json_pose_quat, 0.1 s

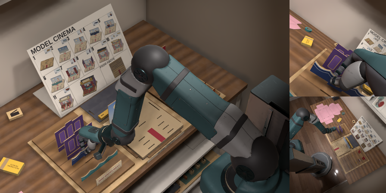R 218 -542 97, 18 -18 -97, 6 -98 19, 0, tips 15 39 124, 17 52 125, 6 44 63. Base. Camera 696 313 1380, -45 -51 -73, -75 66 0
{"arm": {"position": [0.218, -0.542, 0.097], "rotation": [0.093, 0.991, 0.038, 0.089], "gripper": 0.000, "thumb": [0.015, 0.039, 0.124], "index": [0.017, 0.052, 0.125], "middle": [0.006, 0.044, 0.063]}, "base": [0.000, 0.000, 0.000]}

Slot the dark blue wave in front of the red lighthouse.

{"arm": {"position": [0.220, -0.543, 0.096], "rotation": [0.093, 0.991, 0.038, 0.087], "thumb": [0.016, 0.046, 0.122], "index": [0.018, 0.046, 0.123], "middle": [0.006, 0.045, 0.063]}, "base": [-0.014, 0.000, 0.000]}
